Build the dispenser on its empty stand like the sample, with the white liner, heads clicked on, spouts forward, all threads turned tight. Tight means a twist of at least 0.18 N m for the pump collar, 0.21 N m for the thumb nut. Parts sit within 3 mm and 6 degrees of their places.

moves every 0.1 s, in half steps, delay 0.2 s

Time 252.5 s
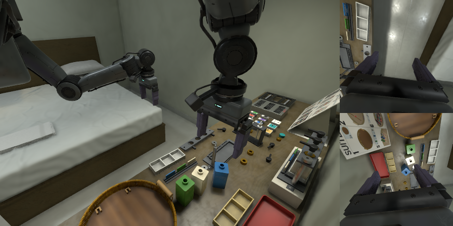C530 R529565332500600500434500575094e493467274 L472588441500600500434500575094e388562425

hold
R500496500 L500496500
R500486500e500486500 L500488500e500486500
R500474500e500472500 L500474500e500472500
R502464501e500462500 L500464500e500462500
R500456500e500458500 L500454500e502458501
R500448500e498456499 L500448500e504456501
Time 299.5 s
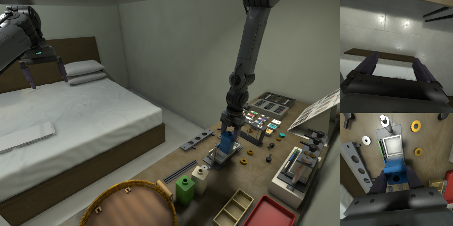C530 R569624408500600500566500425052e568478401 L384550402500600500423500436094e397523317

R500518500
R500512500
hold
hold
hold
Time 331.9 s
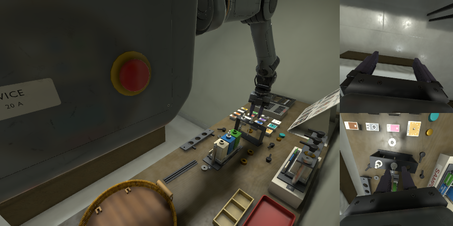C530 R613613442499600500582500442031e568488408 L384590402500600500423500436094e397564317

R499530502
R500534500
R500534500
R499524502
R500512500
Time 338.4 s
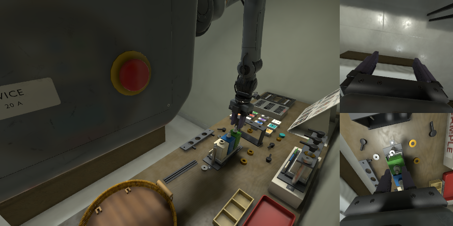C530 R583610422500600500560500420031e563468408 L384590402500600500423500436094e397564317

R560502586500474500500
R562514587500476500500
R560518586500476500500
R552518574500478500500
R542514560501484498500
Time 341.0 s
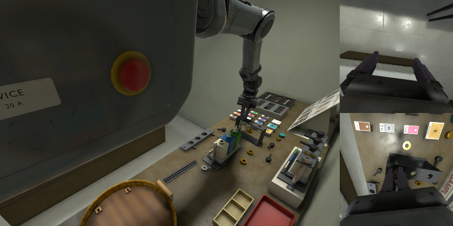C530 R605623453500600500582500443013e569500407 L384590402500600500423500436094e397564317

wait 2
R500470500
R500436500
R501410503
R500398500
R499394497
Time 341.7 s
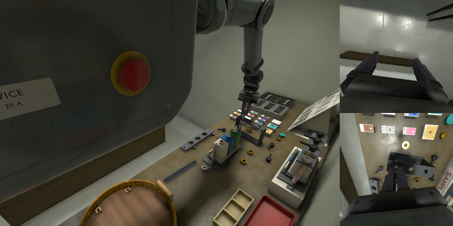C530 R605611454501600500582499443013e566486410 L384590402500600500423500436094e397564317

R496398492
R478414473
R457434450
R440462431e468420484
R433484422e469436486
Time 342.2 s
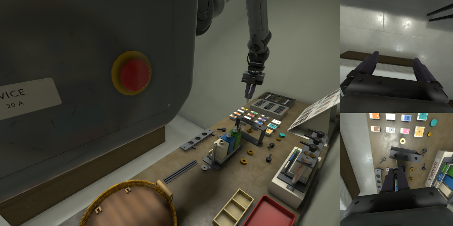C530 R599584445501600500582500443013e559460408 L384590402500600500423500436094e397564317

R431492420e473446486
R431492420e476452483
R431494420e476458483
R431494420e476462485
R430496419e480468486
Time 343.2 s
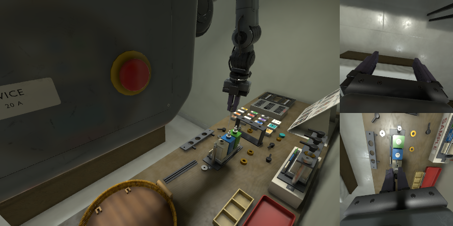C530 R563586404500600500582500443013e550442402 L384590402500600500423500436094e397564317

R483530481
hold
R500500500
hold
R500502500
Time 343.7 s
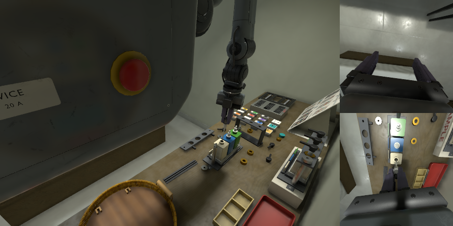C530 R559593399500600500582500443013e554448405 L384590402500600500423500436094e397564317

R499506502
R499516502
R499536502
R500556500
R500568500
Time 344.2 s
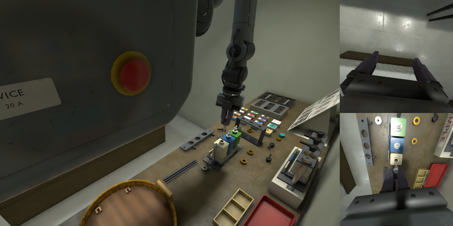C530 R558598399500600499582500443013e556452406 L384590402500600500423500436094e397564317

R500570500
R500556500
R501538498
R502524501
R499520502
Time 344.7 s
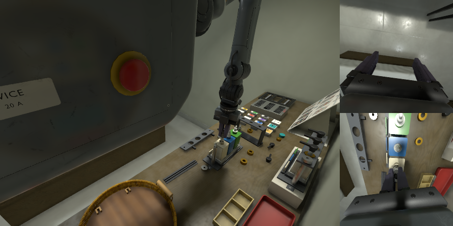C530 R558614399500600499582500443013e563469408 L384590402500600500423500436094e397564317

R500520500
R500518500
R500514500
R500508500
R500504500
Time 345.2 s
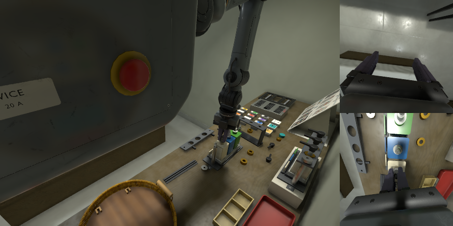C530 R558619399500600499582500443013e565474408 L384590402500600500423500436094e397564317

hold
hold
R500504500500500500518
hold
hold
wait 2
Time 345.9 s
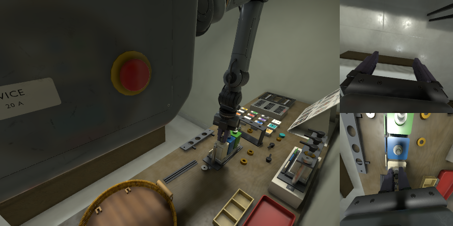C530 R558619399500600500582500443030e565474408 L384590402500600500423500436094e397564317

hold
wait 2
R500472500
R504444499500498500512
R522434497502494501500
R541444492500488500500
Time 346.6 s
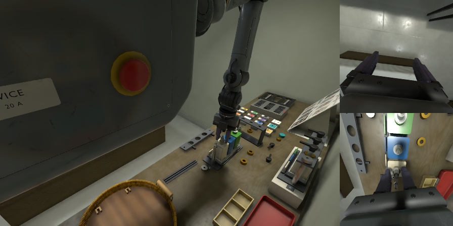C530 R559615399500600500582500443031e563468408 L384590402500600500423500436094e397564317

R562478487500480500500
R576518483500476500500
R575550483500478500500
R565568485500480500500
R551580489500484500500
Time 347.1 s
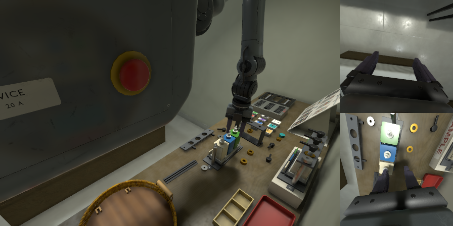C530 R574610396500600500590500457043e563468408 L384590402500600500423500436094e397564317

R539588493500488500500
R532592493500490500500
R528590493501490498500
R521578495501494498500
R513562498501496498500
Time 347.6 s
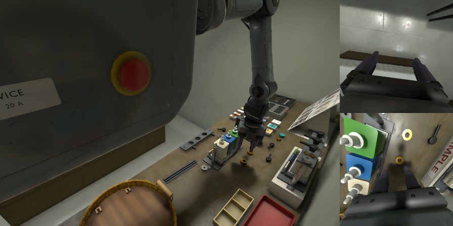C530 R586633393499600499595500470043e571493405 L384590402500600500423500436094e397564317

R508534501
hold
hold
hold
R497502503500504500500
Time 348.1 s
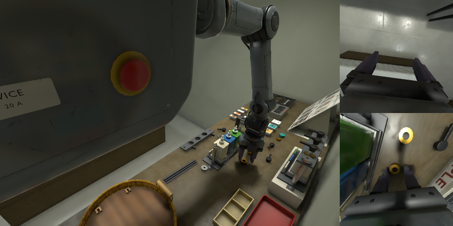C530 R589644393500600500596500473043e572501403 L384590402500600500423500436094e397564317

R495508509500508500500
R495520507500506500500
R499528502
R501522498
R500512500
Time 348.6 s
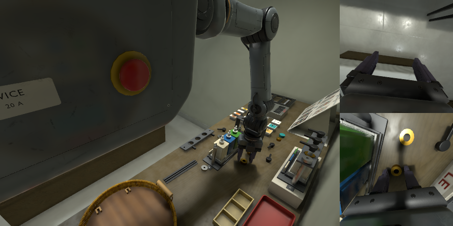C530 R588647394500600500595500469043e572505402 L384590402500600500423500436094e397564317

hold
hold
R500500500502500501460
R499500502502500501460
R500500500500500500460
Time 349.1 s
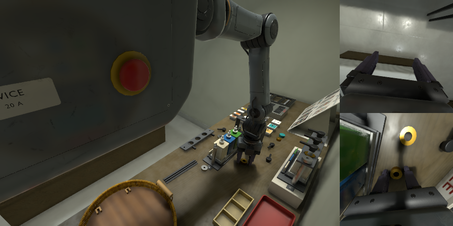C530 R588650394500600500595500469043e572506402 L384590402500600500423500436094e397564317

hold
hold
hold
hold
R500500500500500500460
hold
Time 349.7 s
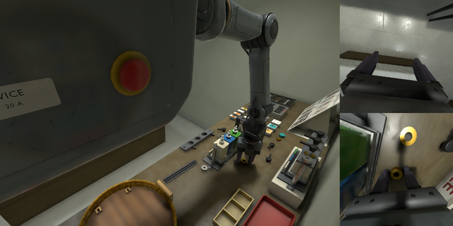C530 R588650394500600500595500469030e572506402 L384590402500600500423500436094e397564317

hold
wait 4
R497470501500494500500
R491436501500484500500
R481420506500460500500
R468418505499436502500
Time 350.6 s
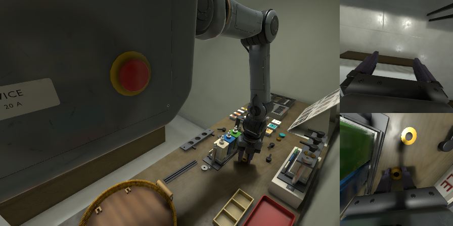C530 R587643394500600501597500474030e571500404 L384590402500600500423500436094e397564317

R460422505497426501500
R459426506500426500500
R459432506500426500500
R462438505499424502500
R461444507499424502500
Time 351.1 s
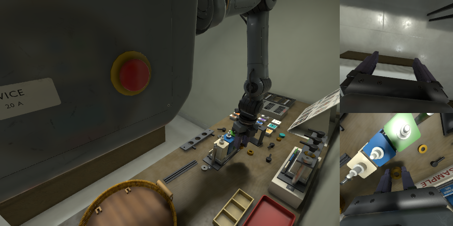C530 R577621396501600501591499540030e566478409 L384590402500600500423500436094e397564317

R461450507500426500500
R459458506500424500500
R459466506498424499500
R461480507498426499500
R462494505499428502500
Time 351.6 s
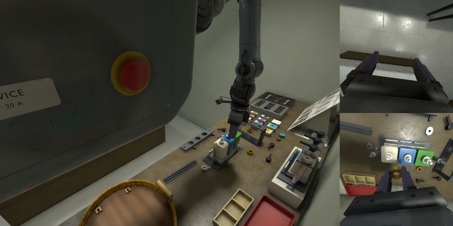C530 R566608398500600500541500591030e558464411 L384590402500600500423500436094e397564317

R469508504499438502500
R477516504500454500500
R486514503500474500500
hold
hold
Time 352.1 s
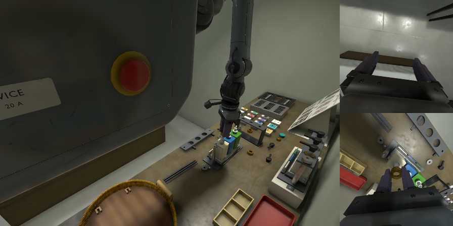C530 R558610399500600500491500600030e556466413 L384590402500600500423500436094e397564317

hold
R500502500
R500506500
R500514500
R500520500
R498524499
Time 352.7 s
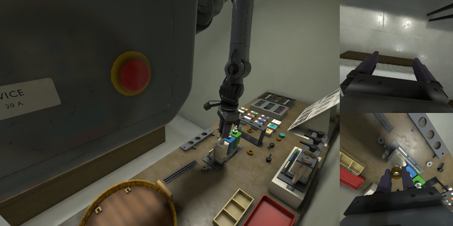C530 R558612399500600500491500600030e557467413 L384590402500600500423500436094e397564317

R500524500
R500520500
R500516500
R500512500
R500510500
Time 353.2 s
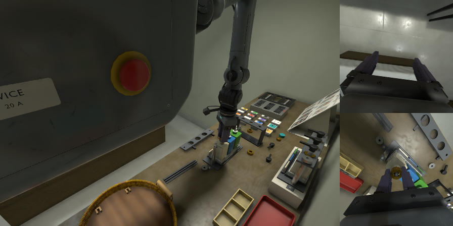C530 R558618399500600500491500600030e560473413 L384590402500600500423500436094e397564317

R500506500
R500504500
R500504500
R500506500
hold
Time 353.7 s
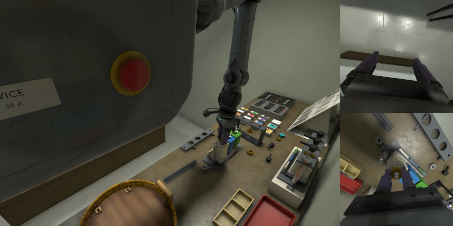C530 R558619399500600500491500600030e561475412 L384590402500600500423500436094e397564317

R500504500
hold
R500502500
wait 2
R499504502500546500500
R499504502500592500500
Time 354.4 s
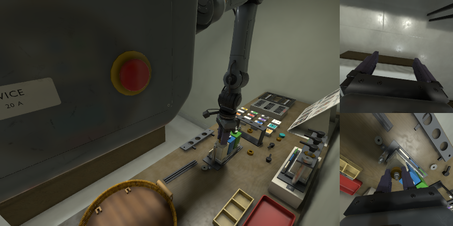C530 R558620399500600500491500600030e562476412 L384590402500600500423500436094e397564317

R499504502500606500500
R500504500501608498500
R500504500501610498500
R500504500502610501500
R500504500502608501500
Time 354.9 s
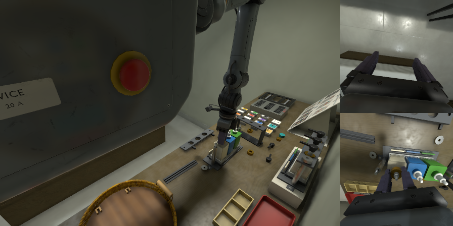C530 R558620399500600500569500572030e564476410 L384590402500600500423500436094e397564317

R500504500500608500500
R500504500500610500500
R500504500500610500500
R500504500500608500500
R500504500500608500500
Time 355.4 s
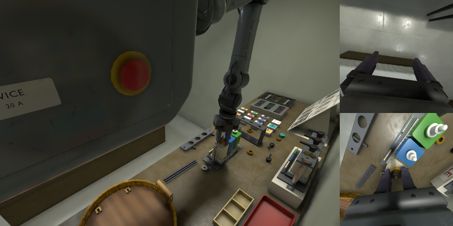C530 R559620399500600500597500477030e565476409 L384590402500600500423500436094e397564317

R500504500500610500500
R500504500500610500500
R500504500500608500500
R500504500500608500500
R500504500500610500500
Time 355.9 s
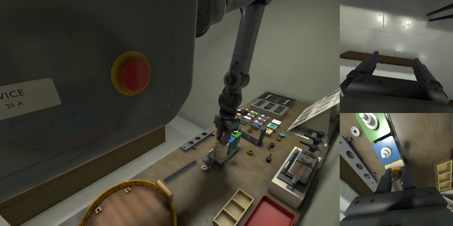C530 R559621399500600500530500405030e567476407 L384590402500600500423500436094e397564317

R500504500500610500500
R500504500500608500500
R500504500500608500500
R500504500500610500500
R498504499500610500500
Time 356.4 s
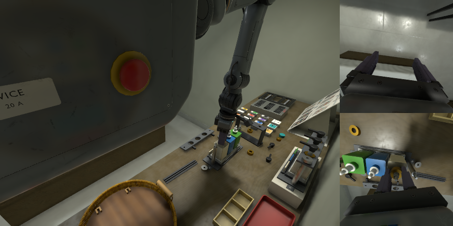C530 R559621399500600500433500425030e568476405 L384590402500600500423500436094e397564317

R498504499500608500500
R500504500500600500500
R500504500500562500500
R500502500500524500500
hold
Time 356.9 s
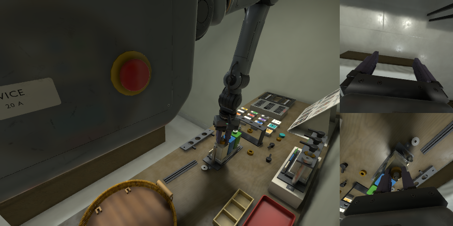C530 R558621399500600500401500512030e570476404 L384590402500600500423500436094e397564317

hold
R500502500500500500510
hold
hold
hold
R500502500500492500500
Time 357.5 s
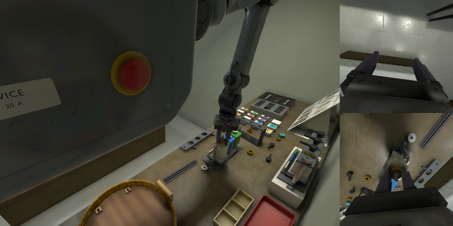C530 R559621399500600500401500517039e570476404 L384590402500600500423500436094e397564317

R500500500500456500500
R500500500500418500500
R500500500500402500500
R500500500500400500500
R498500499500398500500
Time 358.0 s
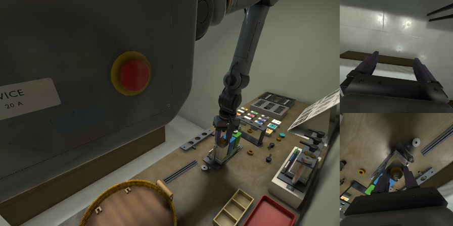C530 R559621399500600500403500474040e569476405 L384590402500600500423500436094e397564317

R500500500500398500500
R500500500500398500500
R500498500500398500500
R500498500500398500500
R500500500500398500500
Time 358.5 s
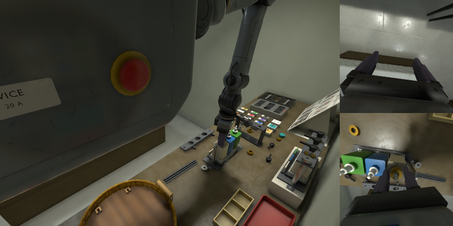C530 R558621399500600500477500403040e568476406 L384590402500600500423500436094e397564317

R500500500500398500500
R500500500500400500500
R499500502500400500500
R500500500500398500500
R500500500500398500500
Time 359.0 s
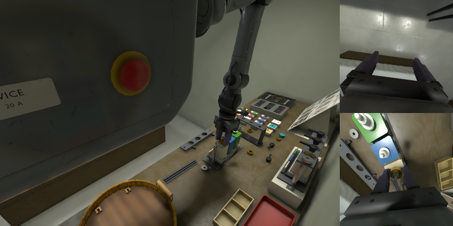C530 R558621399500600500568500427040e566476408 L384590402500600500423500436094e397564317

R500500500500398500500
R500500500500398500500
R500500500500398500500
R500500500500398500500
R500498500499398502500
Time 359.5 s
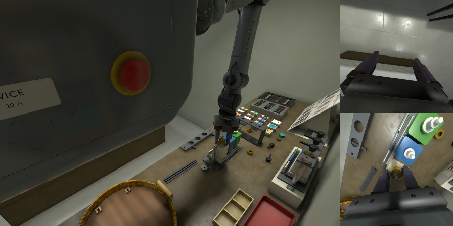C530 R558621399500600500600500506040e565476410 L384590402500600500423500436094e397564317

R500498500499398502500
R499500502500400500500
R500500500500398500500
R501500498500406500500
R500500500500442500500
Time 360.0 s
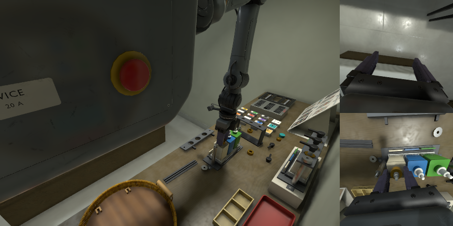C530 R558621399500600500541500591040e563476411 L384590402500600500423500436094e397564317

R500500500500480500500
hold
R500500500500500500460
hold
hold
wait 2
